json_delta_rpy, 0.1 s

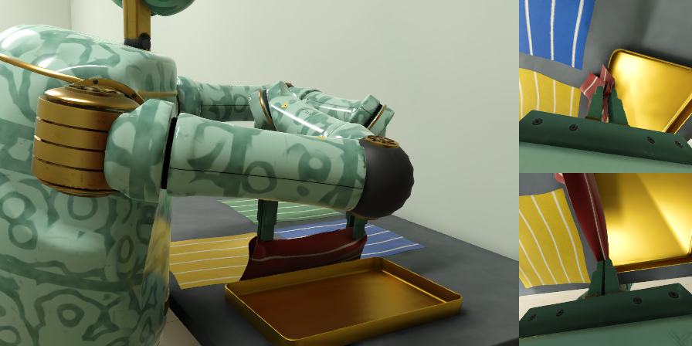R 319 74 117, -4 8 -100, 42 -90 -9, 2. L 494 166 94, -4 8 -100, 43 -90 -9, 10. Base. Camera 244 -825 400, 7 98 -20, 100 -6 3

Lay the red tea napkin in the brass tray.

{"right": {"position": {"x": 4.8, "y": -9.0, "z": -3.9}, "rotation": {"roll": 1.0, "pitch": 0.6, "yaw": 0.0}, "grip": 0.03}, "left": {"position": {"x": 3.8, "y": -7.4, "z": -2.4}, "rotation": {"roll": 1.1, "pitch": 0.6, "yaw": 0.0}, "grip": 0.07}}
